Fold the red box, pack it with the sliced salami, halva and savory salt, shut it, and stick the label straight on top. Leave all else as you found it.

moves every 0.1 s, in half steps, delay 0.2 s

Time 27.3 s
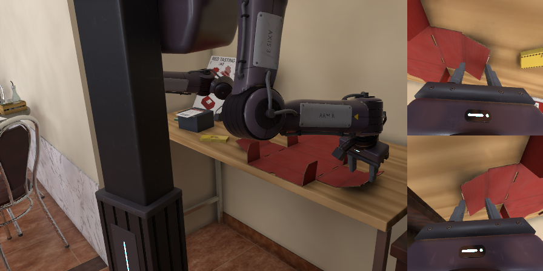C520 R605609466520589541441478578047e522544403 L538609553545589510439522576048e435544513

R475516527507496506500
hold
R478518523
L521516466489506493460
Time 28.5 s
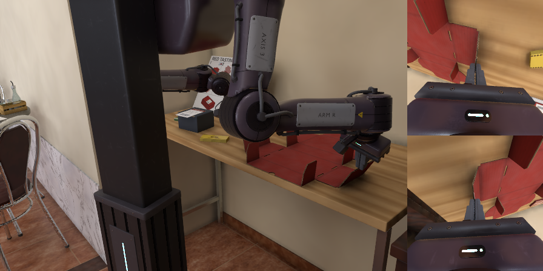C520 R604605467520587545441474576001e521545404 L541605549550587507441528576002e436544512

R469482533480498491500 L518474470516502518500
R469466531477500486500 L521452460520500519500
R465452530478500482500 L523446450522498520500
R457454532478498480500 L523454444524500519500
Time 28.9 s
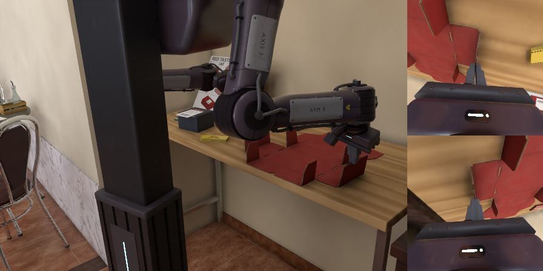C520 R599601474525591534439487578000e518543399 L543602546540590515439514578002e438545513

R448468534480498482500 L525466442523500516500
R450480535483500487500 L524478446519500515500
R461490525489500493500 L520488455510502509500
R469496515 L508496467
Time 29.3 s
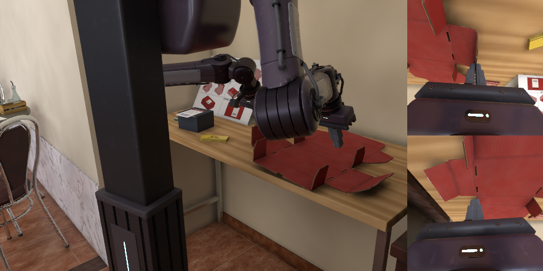C520 R590592481537591520438508578000e548536385 L549593534528591531438492578002e446542519

R483498496509500506500 L484500490491500494500
R503498474519498513500e351520485 L464502513483500487500
R516506454523498516500e311520512 L454506527480500482500
R523514448523500516500e326520559 L455514530478498482500
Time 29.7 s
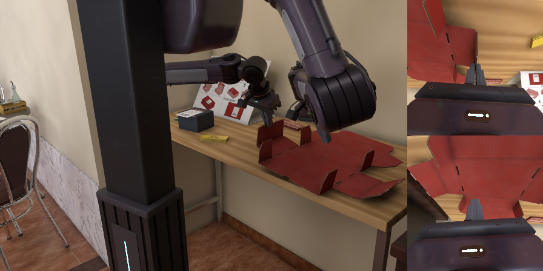C520 R586592483535591521438506578000e539537383 L550592529528591529438494578002e442543515

R525524451520500518500e374520592 L461522533478498482500e461510451
R519528457520500518500e438518581 L465526530480498482500e471506460
R513526466520500518500e488516555 L469524523481498485500
R507520471517500515500e511514532 L477520511485498488500
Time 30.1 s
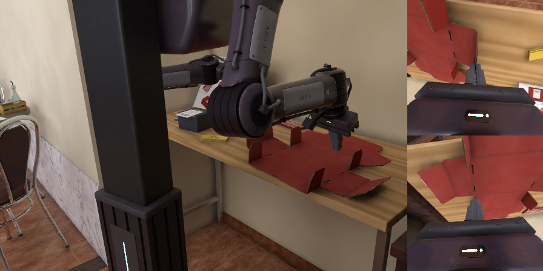C520 R591595472524590536438485577000e511540398 L540595536541590514439516577002e432546504

R503514478514500512540e516510518 L480514505488500489540
R499506489508500508540 L487506501493500494540
R499500498503500503540 L494502500496500499540
R498500500500498500540 L500500502500500500540
